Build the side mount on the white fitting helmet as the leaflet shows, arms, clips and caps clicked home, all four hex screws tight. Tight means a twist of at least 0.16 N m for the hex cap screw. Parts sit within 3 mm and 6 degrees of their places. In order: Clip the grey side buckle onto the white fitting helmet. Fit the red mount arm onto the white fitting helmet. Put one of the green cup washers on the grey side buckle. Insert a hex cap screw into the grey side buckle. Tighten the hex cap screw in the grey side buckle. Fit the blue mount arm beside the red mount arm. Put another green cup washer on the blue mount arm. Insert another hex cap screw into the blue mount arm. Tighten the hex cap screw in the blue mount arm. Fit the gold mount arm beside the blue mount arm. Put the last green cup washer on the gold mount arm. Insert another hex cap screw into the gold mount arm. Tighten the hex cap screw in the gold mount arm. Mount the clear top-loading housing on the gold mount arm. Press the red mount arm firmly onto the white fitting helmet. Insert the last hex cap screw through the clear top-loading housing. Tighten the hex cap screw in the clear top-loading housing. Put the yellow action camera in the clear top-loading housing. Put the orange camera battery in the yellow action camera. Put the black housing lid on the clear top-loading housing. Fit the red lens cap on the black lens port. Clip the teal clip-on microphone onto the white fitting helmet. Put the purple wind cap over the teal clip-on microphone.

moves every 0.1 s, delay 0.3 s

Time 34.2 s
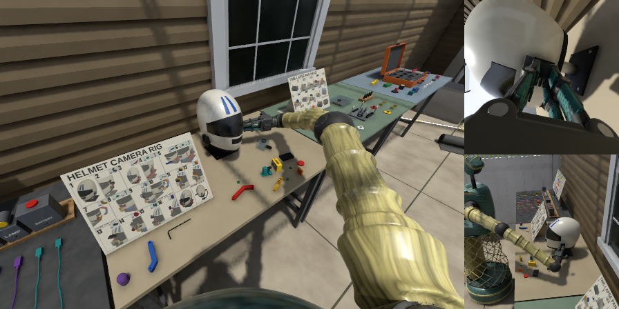C540 R521631471403501477501600500017e582577377 E485540

hold
hold
hold
hold
R502499500
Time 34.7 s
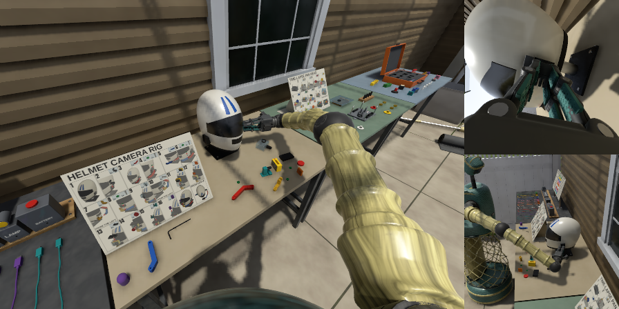C540 R522631471403501477500600500018e582577377 E485540

R507500501
R514500503
R520499504
R525499501503499499500
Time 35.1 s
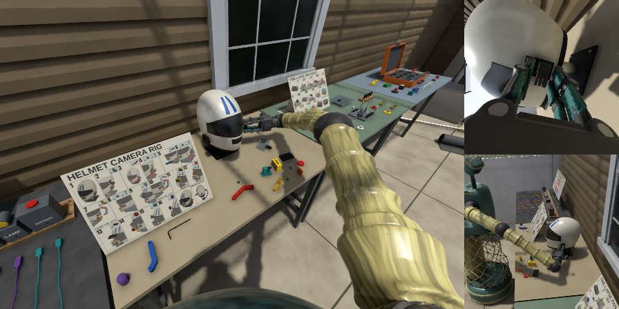C540 R522631471403500477501600500034e582578377 E485540

R529499497507498496503
R528498487513496493500
R524498476519493490500
R518496468523490488500e528444488
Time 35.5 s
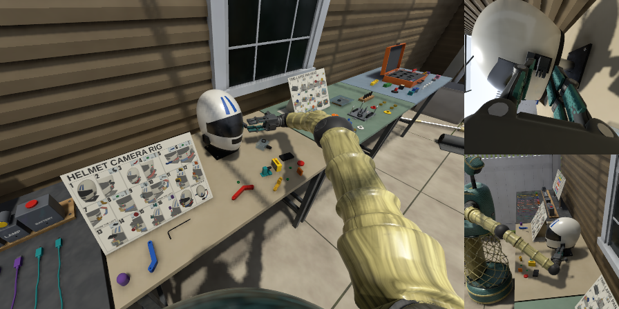C540 R529631472403501476501600500034e583581376 E485540

R512496463526489487500
R505496460527487487500
R500495456528484487500
R494496453528482488500
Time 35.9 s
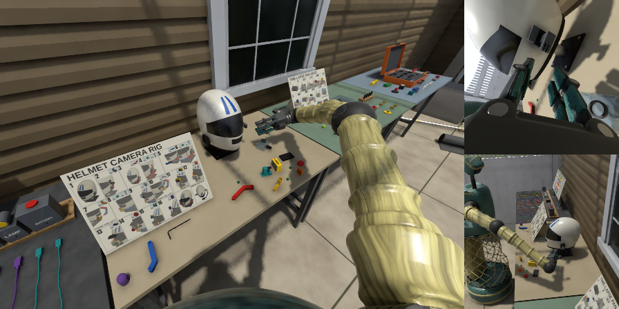C540 R541630463407521471513595527037e594564373 E485540

R488497449529480488500
R483498446530478487500e507440472
R479499445529476487500e501443472
R476501446527474488500e491448475
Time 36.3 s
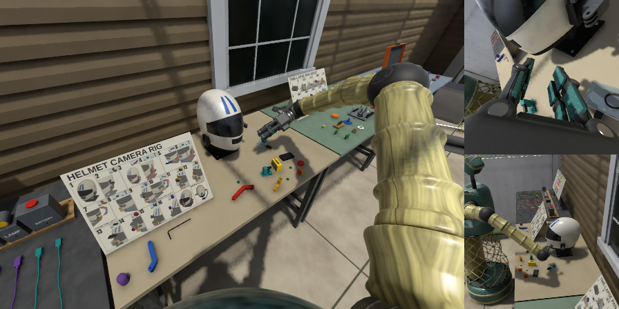C540 R541629445419549467517573566037e603536363 E485540

R474504447526473487500e482451478
R473506448525472487500
R472508449523471487500
R472512451521471486500
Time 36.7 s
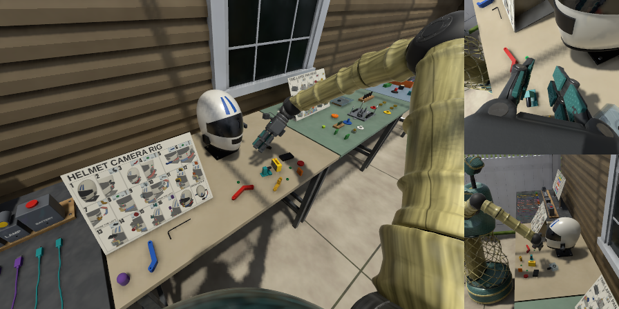C540 R532630421441575471498535594037e604512352 E485540

R474515456518473486500
R478516461515475486500
R481517465512476487500e428475491
R482517470510478488500e427482490
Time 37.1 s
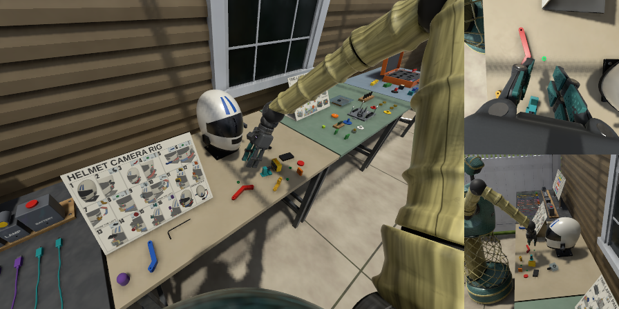C540 R520634399468593482461504592037e588493344 E485540

R486515476508483489500e433488489
R491510483506488492500e450493491
R495505491503493496500e471496494
R499502497e488499498
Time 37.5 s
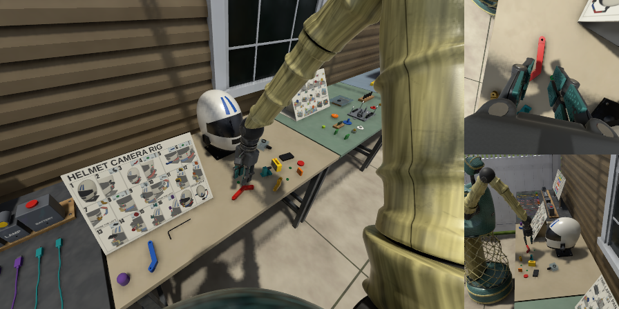C540 R511642383492600495430498572037e557481340 E485540

Re499501500
R500500500
hold
hold
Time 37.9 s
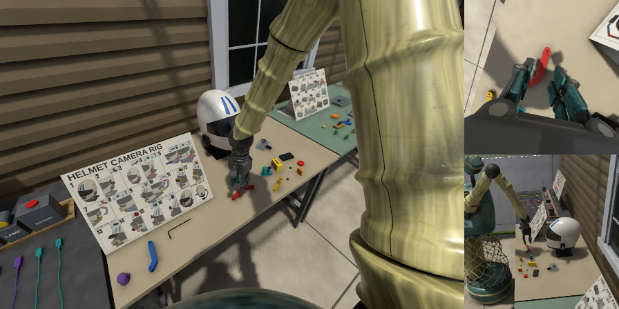C540 R509645379500600500422500563037e542479337 E485540

R500504501
R500510501
R499516501500500499500
R499519501
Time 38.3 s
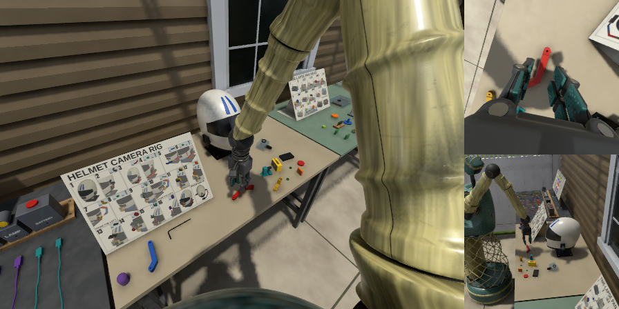C540 R509645379500600500422500563037e542479337 E485540

R500520501
R500519501
R500514500
R500509499501500500500
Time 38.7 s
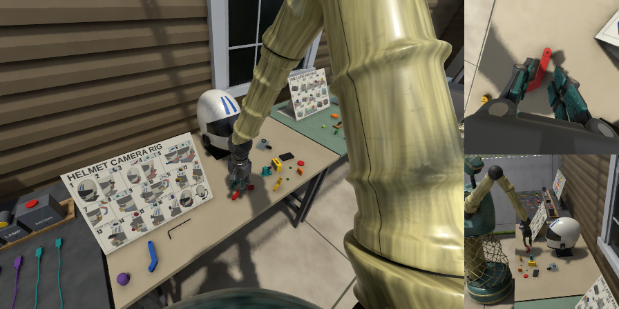C540 R509651379501600499422501563037e538483340 E485540

hold
hold
hold
R500500500
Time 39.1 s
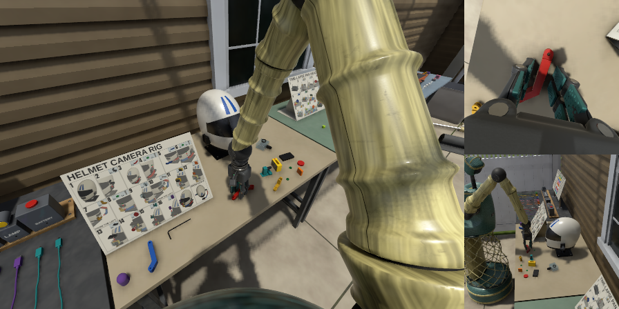C540 R509658379500600500422500563037e534488344 E485540

hold
hold
R500500500
R500501500
R500503500
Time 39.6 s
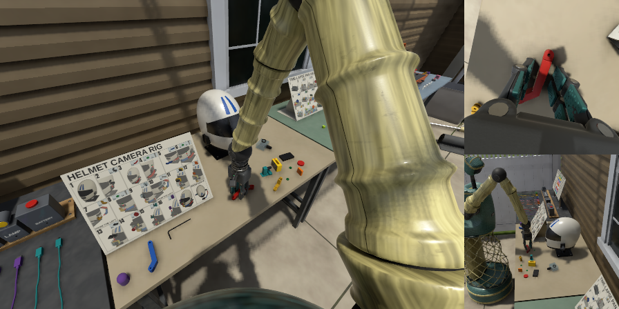C540 R509658379500600500422500563037e534488344 E485540

R500504500
R499505500
R499505500e502504504
R500500500e500500500
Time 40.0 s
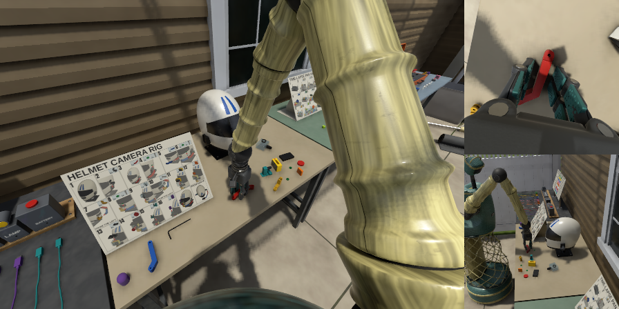C540 R509659379501600500422500563037e534488344 E485540

hold
hold
hold
hold
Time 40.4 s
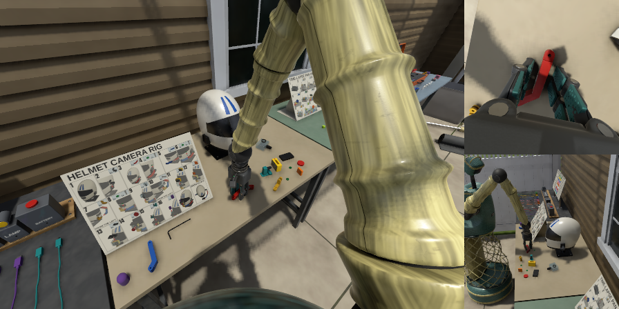C540 R509659379500600500422500563037e534489345 E485540

hold
R500498500
R500497499500500500463
R500497499
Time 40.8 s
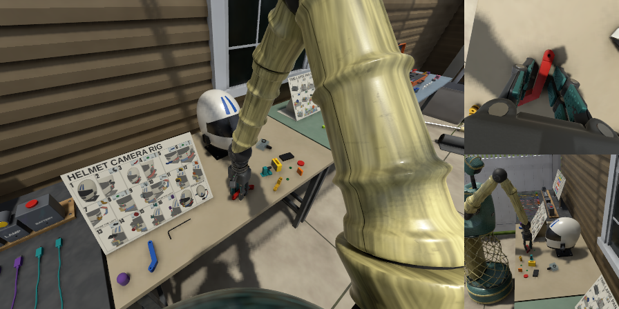C540 R509659379500600500422500563037e533489345 E485540

hold
hold
hold
hold
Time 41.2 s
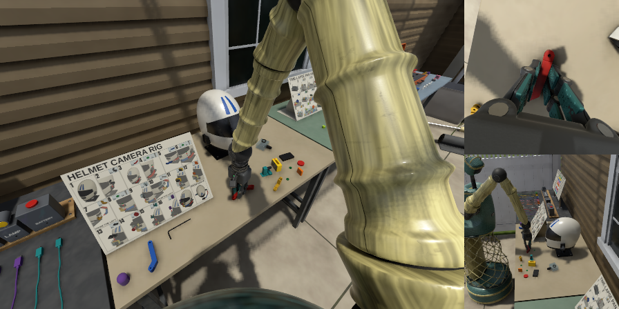C540 R509658379500600500422500563014e534488344 E485540

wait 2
R499497500
R500492501500501500500
R502485506500505501500
R505479513499509502500
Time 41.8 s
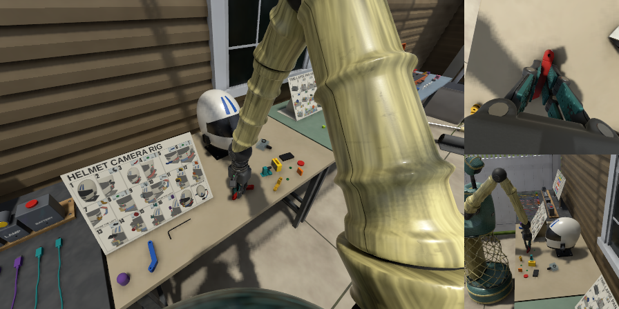C540 R509658379500600500422500563014e534488344 E485540

R510473523498516504500
R516469533497524505500
R522469541497529506500
R526470547497531506500e541500499
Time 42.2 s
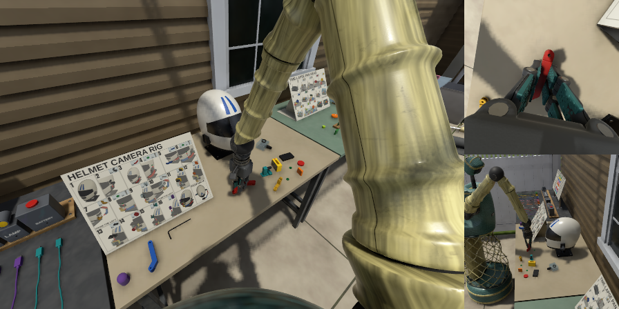C540 R511651383498600499429499571014e539485342 E485540

R530473548496532504500e533502501
R533474548496533503500e522503502
R533476549496532501500e510504503
R531479549496532500500
